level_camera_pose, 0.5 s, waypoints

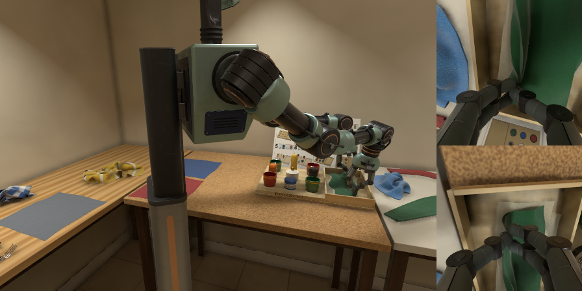R 530 447 914, -13 98 16, -93 -18 33, 0, tips 0 -5 144, 12 7 145, -12 5 146. L 593 444 1087, 29 96 3, -90 26 34, 0, tips 0 9 146, 12 -1 147, -12 -2 146. Base. Camera 510, -1 28 96, 100 2 0
R632612479487598516407482533000t500500500i500500500m500500500 L648611522529596503410526534000t500500500i500500500m500500500 B500500500

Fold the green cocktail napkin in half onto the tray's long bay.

R633612479487598517407483533000t500505498i500496499m500497498 L649612522530595503410527535000t500492496i500507497m500505497
